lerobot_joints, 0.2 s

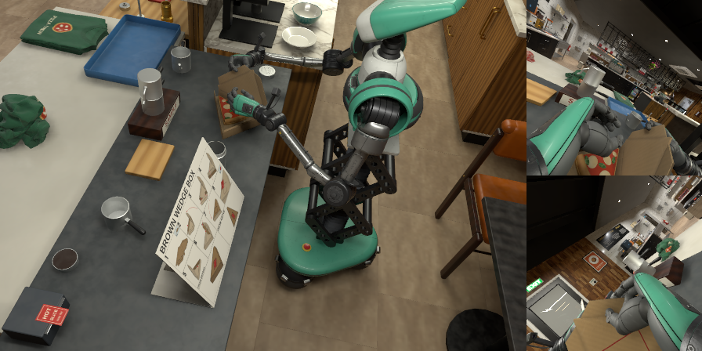R joints 25 27 -17 76 133 -60 -10, 525 -105 1064, -26 96 11, 95 24 20, 2, tips 17 35 122, 17 60 123, 6 45 64, -10 43 57, -22 41 52. L joints 9 26 -27 119 19 -27 80, 501 5 1054, 33 -90 -28, -94 -29 -19, 12, tips 15 -33 124, 21 -60 126, 4 -61 125, -12 -62 122, -27 -63 109. Torso joints 331. Base. Camera 299 1255 2096, 3 -64 -77, -98 -17 10
{"right_j1.pos": 25.4, "right_j2.pos": 26.9, "right_j3.pos": -17.0, "right_j4.pos": 76.0, "right_j5.pos": 133.3, "right_j6.pos": -60.1, "right_j7.pos": -9.6, "right_grip.pos": 3, "right_thumb_x.pos": 16.6, "right_thumb_y.pos": 35.1, "right_thumb_z.pos": 121.8, "right_index_x.pos": 16.6, "right_index_y.pos": 60.2, "right_index_z.pos": 122.7, "right_middle_x.pos": 6.4, "right_middle_y.pos": 44.8, "right_middle_z.pos": 64.3, "right_ring_x.pos": -9.7, "right_ring_y.pos": 42.7, "right_ring_z.pos": 57.4, "right_little_x.pos": -22.0, "right_little_y.pos": 41.5, "right_little_z.pos": 51.9, "left_j1.pos": 9.0, "left_j2.pos": 26.2, "left_j3.pos": -27.2, "left_j4.pos": 118.6, "left_j5.pos": 19.0, "left_j6.pos": -26.5, "left_j7.pos": 79.7, "left_grip.pos": 13, "left_thumb_x.pos": 15.2, "left_thumb_y.pos": -33.2, "left_thumb_z.pos": 124.3, "left_index_x.pos": 21.3, "left_index_y.pos": -59.9, "left_index_z.pos": 125.6, "left_middle_x.pos": 4.1, "left_middle_y.pos": -60.8, "left_middle_z.pos": 124.9, "left_ring_x.pos": -12.0, "left_ring_y.pos": -61.5, "left_ring_z.pos": 121.7, "left_little_x.pos": -27.3, "left_little_y.pos": -63.2, "left_little_z.pos": 109.4, "t1.pos": 330.6, "forward.pos": 0.0, "left.pos": 0.0, "turn_left.pos": 0.0}

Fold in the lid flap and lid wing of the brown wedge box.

{"right_j1.pos": 25.2, "right_j2.pos": 26.8, "right_j3.pos": -17.0, "right_j4.pos": 76.0, "right_j5.pos": 133.3, "right_j6.pos": -60.0, "right_j7.pos": -9.7, "right_grip.pos": 6, "right_thumb_x.pos": 15.7, "right_thumb_y.pos": 31.6, "right_thumb_z.pos": 122.7, "right_index_x.pos": 15.6, "right_index_y.pos": 63.3, "right_index_z.pos": 123.9, "right_middle_x.pos": 6.5, "right_middle_y.pos": 44.9, "right_middle_z.pos": 63.4, "right_ring_x.pos": -9.8, "right_ring_y.pos": 43.0, "right_ring_z.pos": 56.8, "right_little_x.pos": -21.7, "right_little_y.pos": 42.0, "right_little_z.pos": 51.6, "left_j1.pos": 9.0, "left_j2.pos": 26.2, "left_j3.pos": -27.2, "left_j4.pos": 118.6, "left_j5.pos": 19.0, "left_j6.pos": -26.5, "left_j7.pos": 79.7, "left_grip.pos": 13, "left_thumb_x.pos": 14.9, "left_thumb_y.pos": -32.4, "left_thumb_z.pos": 124.8, "left_index_x.pos": 21.0, "left_index_y.pos": -59.5, "left_index_z.pos": 125.4, "left_middle_x.pos": 4.1, "left_middle_y.pos": -60.8, "left_middle_z.pos": 124.9, "left_ring_x.pos": -12.0, "left_ring_y.pos": -61.5, "left_ring_z.pos": 121.7, "left_little_x.pos": -27.0, "left_little_y.pos": -63.1, "left_little_z.pos": 109.4, "t1.pos": 330.5, "forward.pos": 0.0, "left.pos": -0.1, "turn_left.pos": 0.0}
